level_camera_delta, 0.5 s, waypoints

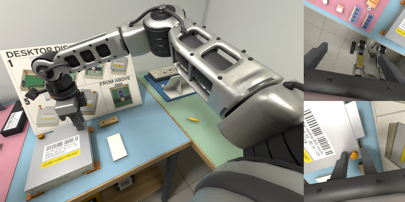R -249 338 307, 0 100 0, -36 0 93, 28. L -407 136 6, 0 100 0, 77 0 64, 110. Head -40 38. Camera 393, 0 62 79, 100 0 0

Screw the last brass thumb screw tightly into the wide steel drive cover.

R507470497500496500517 L500500500500500500500 E501500
